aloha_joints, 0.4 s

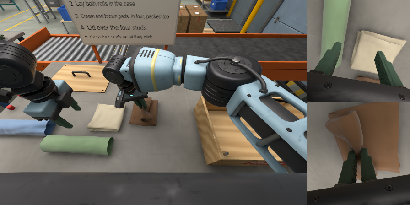R joints 117 -9 -99 67 89 -100 78, 491 50 63, -2 -33 -94, 4 94 -33, 9. L joints 121 67 -86 130 94 -94 -27, 390 286 142, 1 0 -100, 100 -1 1, 60. Torso joints 386. Base. Head 0 53. Camera 196 0 480, 60 0 -80, 0 -100 0
[2.106, 1.172, -1.494, 2.278, 1.644, -1.641, -0.470, 0.54, 2.048, -0.163, -1.734, 1.162, 1.555, -1.744, 1.366, 0.08, 0.386, 0.000, 0.000, 0.000, 0.001, 0.925]

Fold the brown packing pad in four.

[2.106, 1.172, -1.494, 2.278, 1.644, -1.640, -0.470, 0.54, 2.014, -0.208, -1.759, 1.096, 1.531, -1.739, 1.345, 0.06, 0.386, 0.000, 0.000, 0.000, 0.001, 0.925]
